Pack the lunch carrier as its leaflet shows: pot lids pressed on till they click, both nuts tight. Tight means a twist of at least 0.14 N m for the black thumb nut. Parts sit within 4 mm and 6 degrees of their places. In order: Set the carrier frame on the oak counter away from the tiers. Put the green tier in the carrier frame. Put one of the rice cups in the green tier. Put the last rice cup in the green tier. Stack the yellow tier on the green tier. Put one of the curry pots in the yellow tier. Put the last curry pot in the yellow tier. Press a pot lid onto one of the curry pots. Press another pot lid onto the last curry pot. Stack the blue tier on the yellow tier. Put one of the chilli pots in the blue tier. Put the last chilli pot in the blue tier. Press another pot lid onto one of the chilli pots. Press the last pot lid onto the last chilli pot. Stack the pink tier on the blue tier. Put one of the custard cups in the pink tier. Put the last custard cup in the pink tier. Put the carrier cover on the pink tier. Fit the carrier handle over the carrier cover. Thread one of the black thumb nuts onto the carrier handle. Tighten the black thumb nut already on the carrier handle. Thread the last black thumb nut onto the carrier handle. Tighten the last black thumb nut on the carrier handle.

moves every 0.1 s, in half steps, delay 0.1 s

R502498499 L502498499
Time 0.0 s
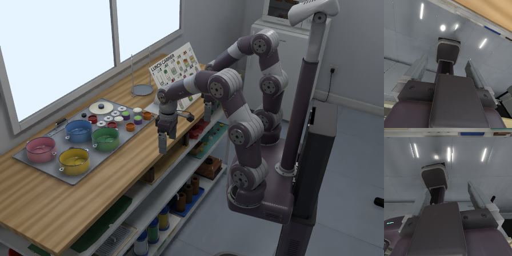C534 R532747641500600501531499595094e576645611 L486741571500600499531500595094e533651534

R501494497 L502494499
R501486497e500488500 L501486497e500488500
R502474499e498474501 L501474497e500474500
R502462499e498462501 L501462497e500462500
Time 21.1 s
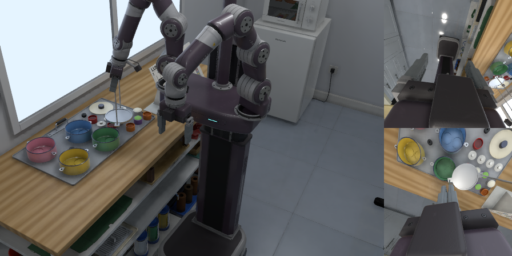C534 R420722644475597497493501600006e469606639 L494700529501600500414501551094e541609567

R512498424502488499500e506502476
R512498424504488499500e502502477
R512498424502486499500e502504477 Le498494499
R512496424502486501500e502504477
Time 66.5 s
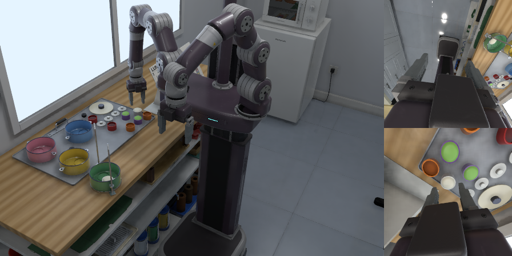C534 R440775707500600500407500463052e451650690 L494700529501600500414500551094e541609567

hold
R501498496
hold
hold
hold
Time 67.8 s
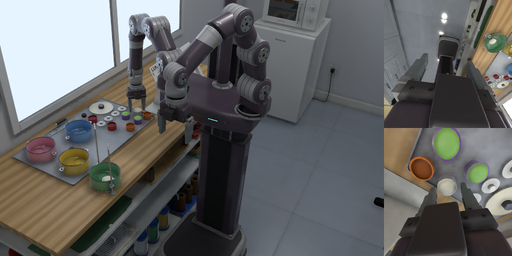C534 R439788710500600500406500467061e449662694 L494700529501600500414500551094e541609567

hold
hold
R502498499
hold
R502498499500500500478
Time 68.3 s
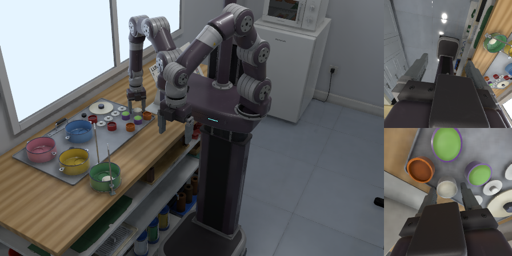C534 R439789710500600500406500467061e449664694 L494700529501600500414500551094e541609567

hold
hold
hold
R501494498
R501478498500500500492
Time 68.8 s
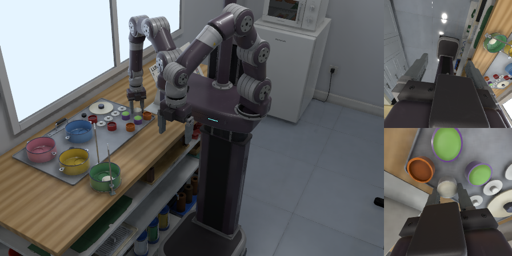C534 R439789710500600500406500467045e449664694 L494700529501600500414500551094e541609567

R501456498
R501432496
R497420490499502498500
R488430470499514498500
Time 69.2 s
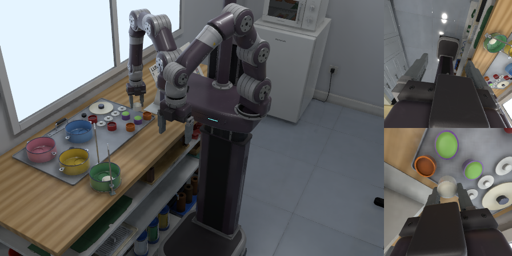C534 R439778709499600501406500467045e450656692 L494700529501600500414500551094e541609567

R478450450498526499500
R468470430498536499500
R462482417498542501500
R459488412498544501500
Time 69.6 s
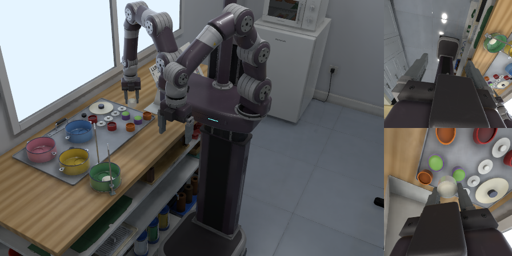C534 R433769698501600500401501487045e447645684 L495700529501600500414500551094e541609567

R461488411498544501500
R461486411498544501500
R461488413498544501500
R459488414498546501500
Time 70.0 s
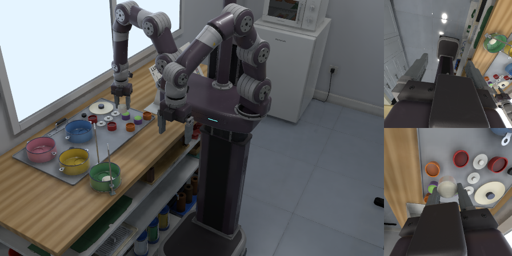C534 R424767680500600500402500520045e439642671 L494700529501600500414501551094e541609567

R459488414498546501500
R459486412498544501500
R461486411498544501500e480492429
R461488411498544501500e484494430
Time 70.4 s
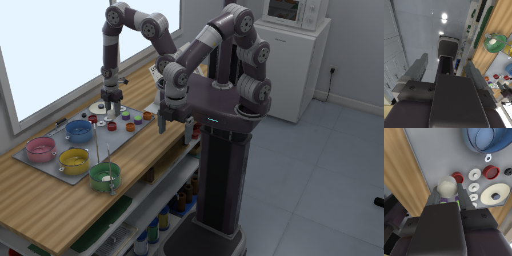C534 R414764662500600500414500551045e432639657 L494700529501600500414501551094e541609567

R459486412498544501500e485496432
R459486414498544501500e486496435
R459488414498546501500e489500439
R459488412498546501500e490502441
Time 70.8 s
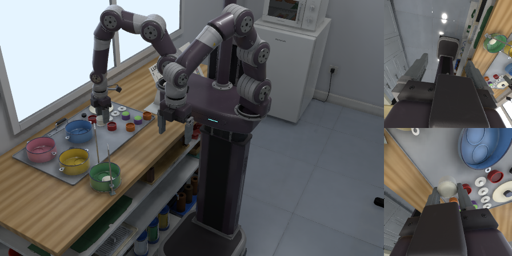C534 R405762644500600501435499576045e428638643 L494700529501600500414500551094e542609567

R461486411498544499500e492502442
R461486411498544501500e493504444
R459486412498546501500e494508448
R459486412498546501500 Le498496499
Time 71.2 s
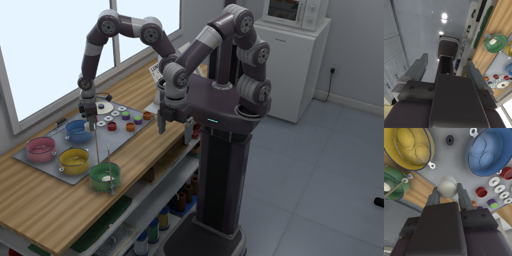C534 R396759625500600501463499593045e427638630 L494700529501600500414500551094e542609567

R461486413498544501500
R461486411498544501500
R461488413498544501500
R462488415498544501500
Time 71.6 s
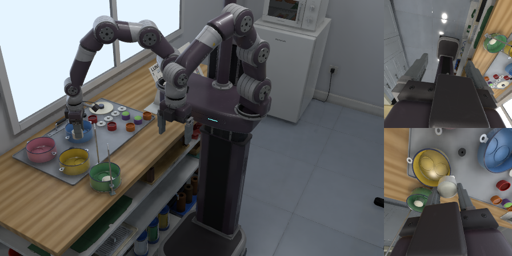C534 R387757607501600501495499600045e425641619 L494700529501600500414500551094e541609567

R466490416498544501500
R477494419498546501500
R492498427499546502500
R507504436499544502500
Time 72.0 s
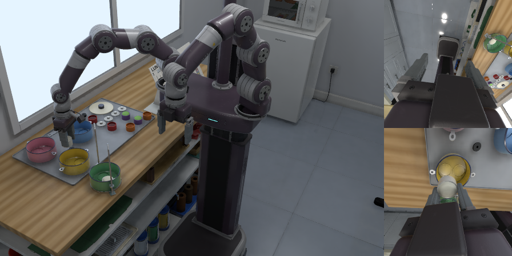C534 R380756590501600501528499596045e424646609 L494700529501600500414500551094e541609567

R519510443498544501500
R534516451498544501500
R546520458498544501500
R563526466500544500500
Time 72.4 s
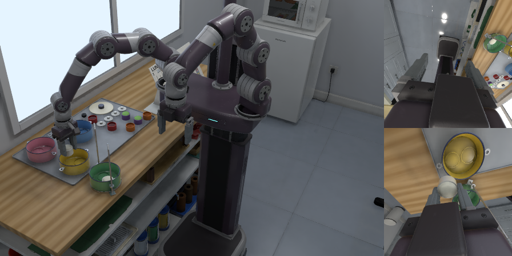C534 R385759578500600500558500581045e425649602 L494700529501600500414500551094e541609567

R573530471500544500500
R580534475500542500500
R583534477500542500500
R574530481500538500500
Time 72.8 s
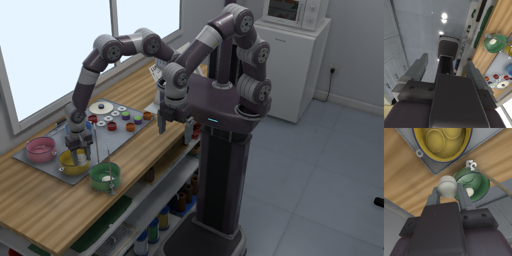C534 R400766572500600501581500559045e431650595 L494700529501600500414500551094e541609567

R560524485498530499500
R541516491498520499500
R526508495500512500500
R512502499500506500500
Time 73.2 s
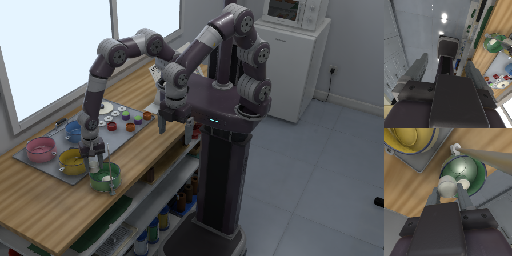C534 R411771568500600500591500542045e435651590 L494700529501600500414500551094e541609567

hold
hold
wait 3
R502496501
hold
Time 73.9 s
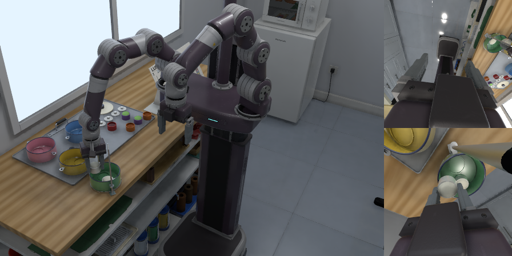C534 R412771568500600500591500540045e436651590 L494700529501600500414500551094e541609567

hold
hold
R511498516
R521500531
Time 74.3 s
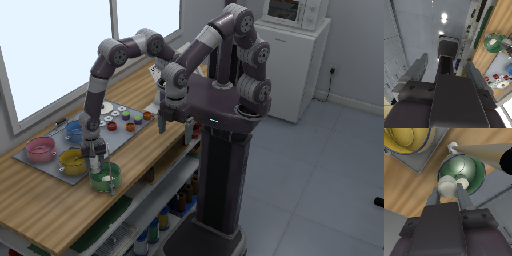C534 R412771568500600500591500540045e436651590 L494700529501600500414500551094e541609567

R526504542
R527512544
R517528531
R508544512
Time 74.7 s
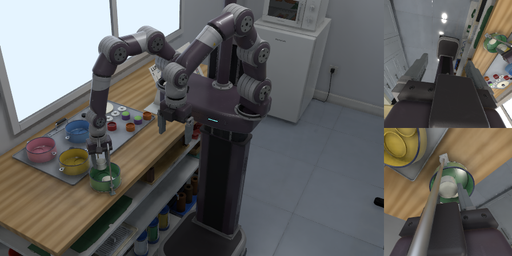C534 R417774577500600499591500541045e436650592 L494700529501600500414500551094e541609567

R503552503
R502548501
R502536501
R502522501
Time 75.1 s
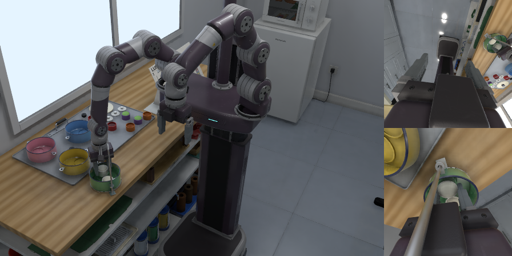C534 R417784577501600500591499540045e433659591 L494700528501600500414500551094e541609567

R502514501
R502510499
hold
hold
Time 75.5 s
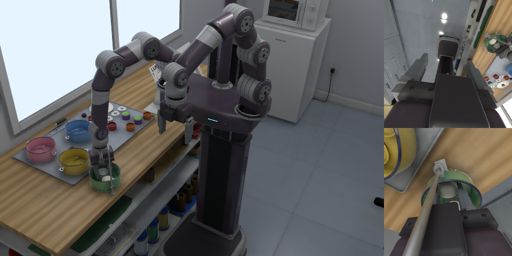C534 R417788577500600500591500540045e432663590 L494700529501600500414500551094e541609567

hold
hold
R502498501500500500514
R502498501500500500508
hold
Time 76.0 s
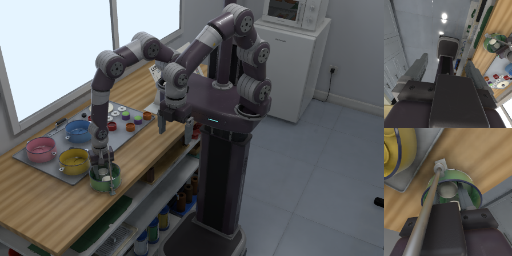C534 R417788577500600500591500541058e432663590 L494700529501600500414500551094e541609567

hold
R502488501
R502468501
R499448498
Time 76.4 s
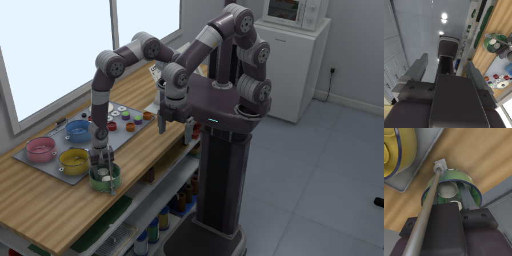C534 R417787577500600500591500540053e433662590 L494700529501600500414500551094e541609567

R496436495
R483442482
R463464465
R446486461500506500500
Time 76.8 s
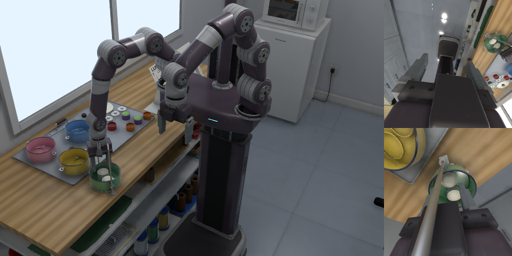C534 R415776576500600500591500540053e435653592 L495700529501600500414500551094e541609567

R435496477500518500500
R429498497500528500500
R427498514500532500500
R430498524501534502500
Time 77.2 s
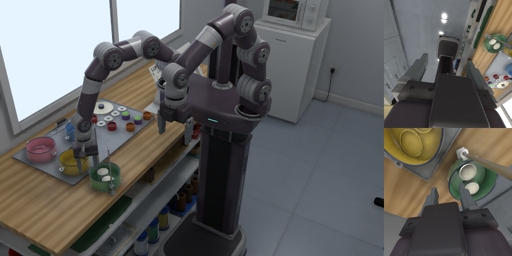C534 R402774571501600500596499529053e430656592 L494700528501600500414500551094e541609567

R431500528501536502500
R436500530501536502500
R442498537499536502500
R449498548499536502500
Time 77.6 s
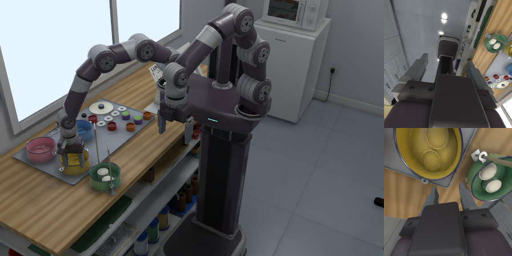C534 R387774576501600500600499504053e423661598 L494700529501600500414500551094e541609567

R455498556501536502500
R463500562500536500500
R467498567501536502500
R473498566501534502500
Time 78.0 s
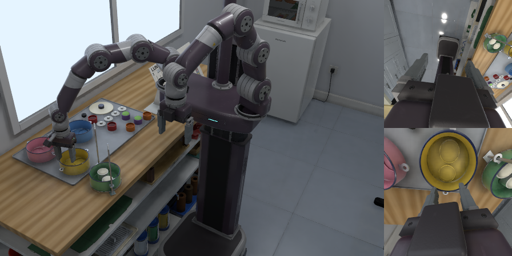C534 R376775588501600500597499476053e418664606 L494700529501600500414500551094e541609567

R477498560501530502500
R482498549500524500500
R488498532502516499500
R495498518
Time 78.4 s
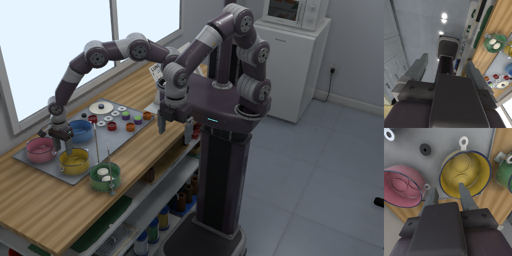C534 R371775601500600499589500455053e415664614 L494700529501600500414500551094e541609567

R500496506501502502500
R502496501
hold
hold
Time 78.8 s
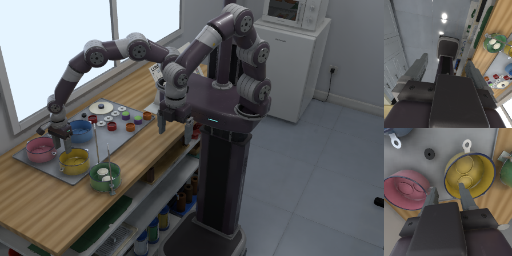C534 R370775603500600500588500452053e414664615 L494700529501600500414500551094e541609567

R498516507500500500471
R491534511
R494544508
R499544502500500500500
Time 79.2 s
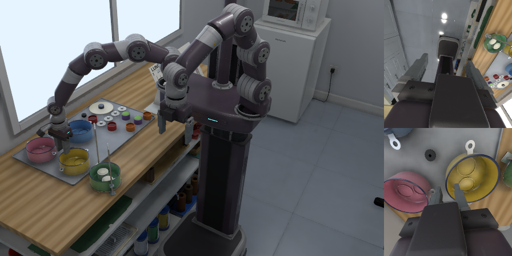C534 R369778604500600500588500452024e413668616 L494700529501600500414500551094e541609567

R502534501
R502520501
hold
hold
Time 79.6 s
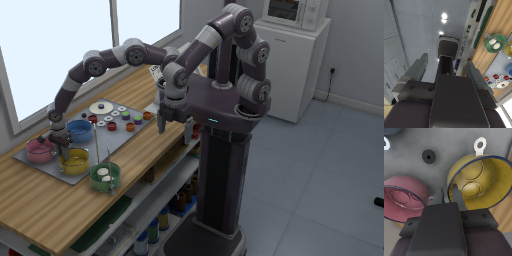C534 R368786604501600500588500452024e412675616 L494700529501600500414500551094e541609567

hold
R502498499500500500477
hold
hold
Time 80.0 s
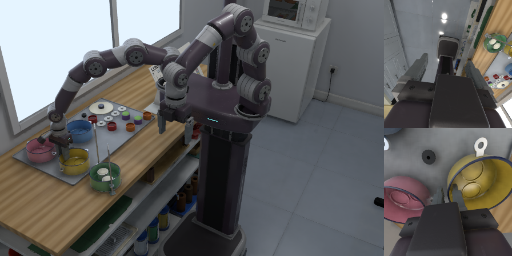C534 R368786604500600500588500452022e412676616 L494700529501600500414500551094e541609567

hold
R502486501
R502466501
R504440499
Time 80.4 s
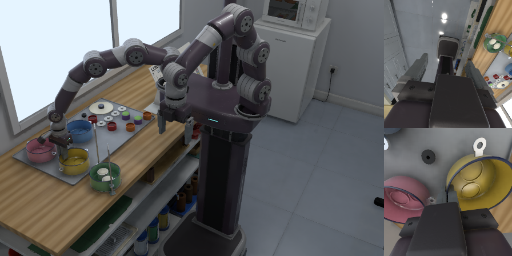C534 R368786604500600500588500452007e412675616 L494700529501600500414500551094e541609567

R503418497
R508406485500494500500
R516406467500484500500
R523408448500474500500
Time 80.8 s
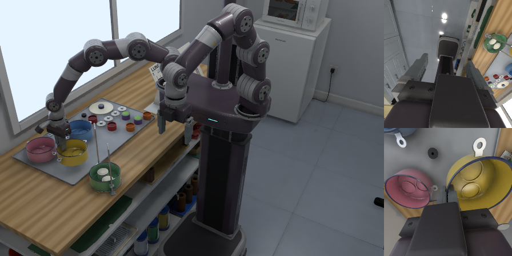C534 R369771603499600500589501454007e415661616 L494700529501600500414500551094e541609567

R527412434499466498500
R529412425499462498500
R528412424499462498500
R528414424499464498500
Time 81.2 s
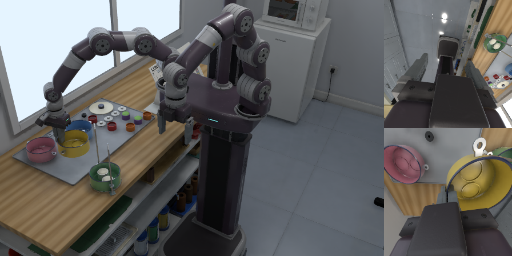C534 R373752590499600500597501475007e422648609 L494700529501600500414501551094e541609567

R528414424499464498500
R534418428499462498500
R540424435499462498500
R549432447498462499500
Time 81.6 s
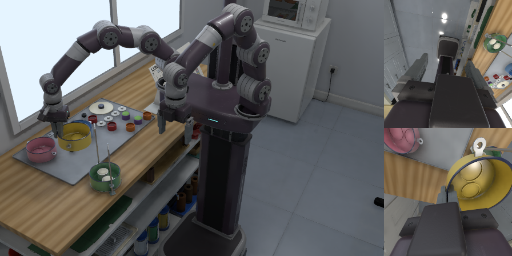C534 R378735574499600501600501502007e430639603 L494700529501600500414500551094e541609567

R561442458498462499500
R574456473499464498500
R584466487501464498500
R582478498501468498500
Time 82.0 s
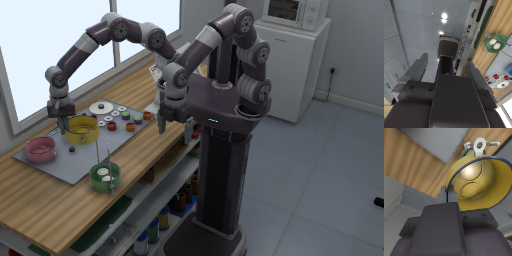C534 R390723565499600500596501529007e439630600 L494700529501600500414501551094e541609567

R569488503499474498500
R554494506499482498500
R535496505501490498500
R519496503501494498500
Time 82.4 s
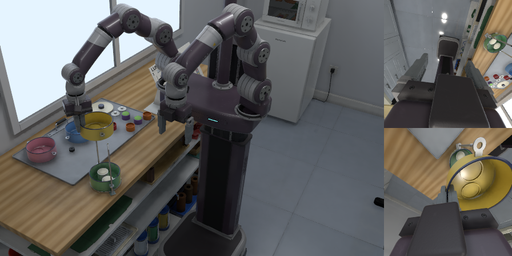C534 R404721565499600500588501547007e448623602 L495700529501600500414500551094e541609567

hold
hold
hold
R503510503
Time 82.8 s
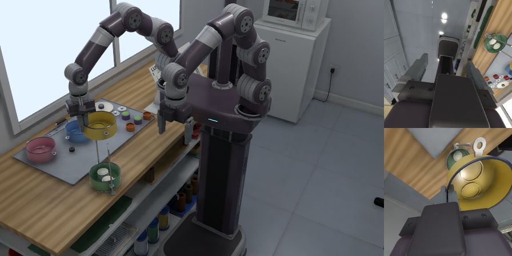C534 R406720565500600500587500550007e449622602 L494700529501600500414500551094e541609567

R504524505501500498500
R504532505
R503532503502500499500
R503530503502500499500
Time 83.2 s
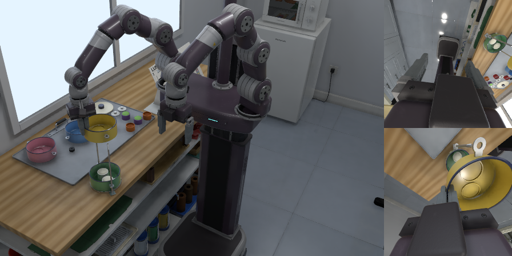C534 R406725565501600501587499550007e447624601 L494700529501600500414500551094e541609567

R505526503
R504524501
R502520501
R502516501
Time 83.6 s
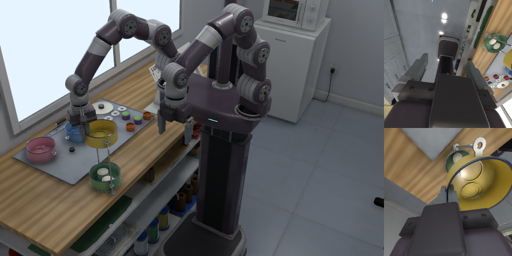C534 R406732565501600502587498550007e445628599 L494700529501600500414500551094e541609567

R502512501
hold
hold
hold
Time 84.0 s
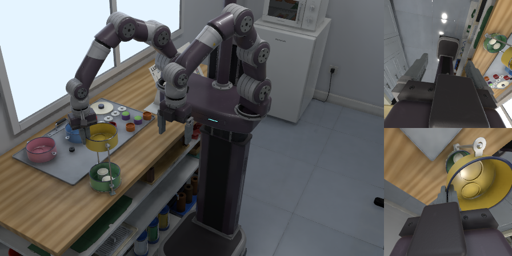C534 R406735565501600501587498550007e444629598 L494700529501600500414500551094e541609567

hold
R502518501
R502542501
R502566501
R502580501
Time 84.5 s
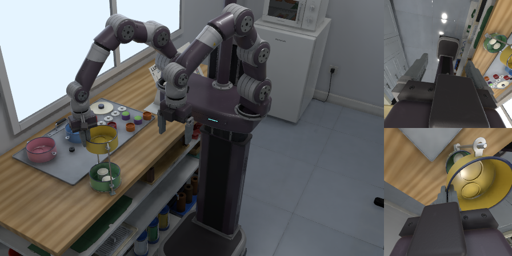C534 R406740565502600502587498550007e442632597 L494700529501600500414500551094e541609567

R502594501
R501588504
R501580504
R501574504
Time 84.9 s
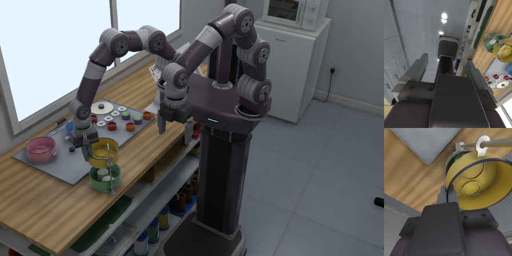C534 R407758565502600502587497549007e437644592 L494700528501600500414500551094e541609567

R501556504
R501538504
R501524504
R501516504
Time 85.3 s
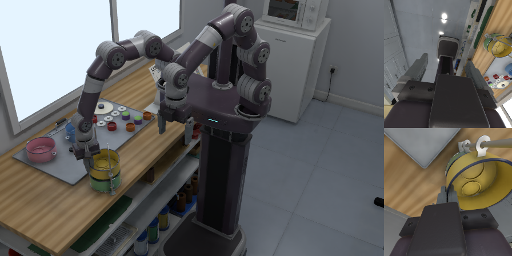C534 R407771565502600501587498549007e434654589 L494700528501600500414500551094e541609567

R501508504
hold
hold
hold
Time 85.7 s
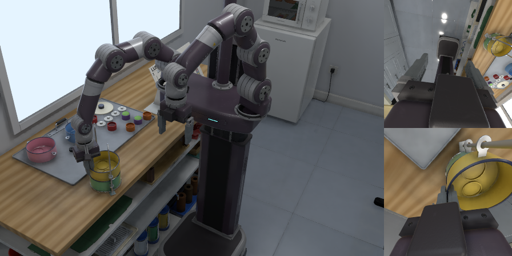C534 R407773565503600501587497549007e433656589 L494700529501600500414500551094e541609567

R501494504
R501490504
R501488504
R501488504
hold
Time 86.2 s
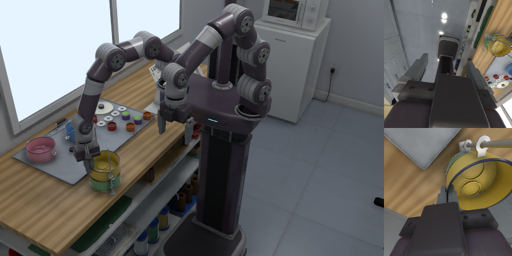C534 R407772565502600501587498549007e434655589 L494700528501600500414500551094e541609567

hold
hold
R499496504492498494500
R500498506483498490500
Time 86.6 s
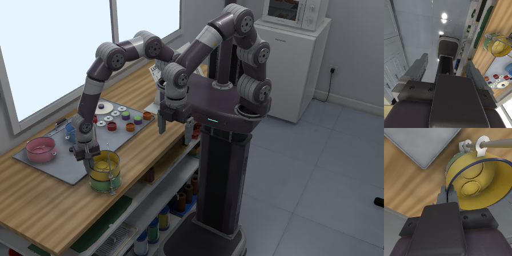C534 R407772565502600501587498549007e434654589 L494700528501600500414500551094e541609567

R498500507485498492500
R500504506
R502506506498498499500
R501506504
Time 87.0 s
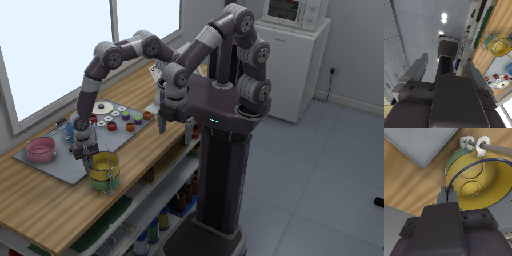C534 R406773566507599492587498549007e431655592 L494700529501600500414500551094e542609567

hold
hold
hold
R501496502500500500500
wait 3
R501498502500500500540
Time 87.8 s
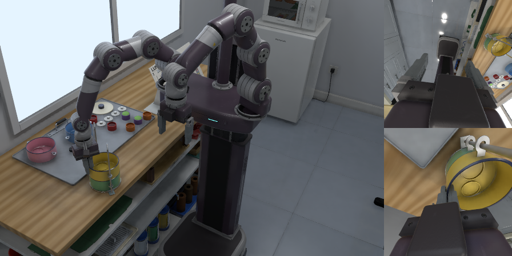C534 R406773566507599491587498549007e431656593 L494700529501600500414500551094e541609567

R501498502500500500540
R502498501500500500540
R502498501500500500514
hold
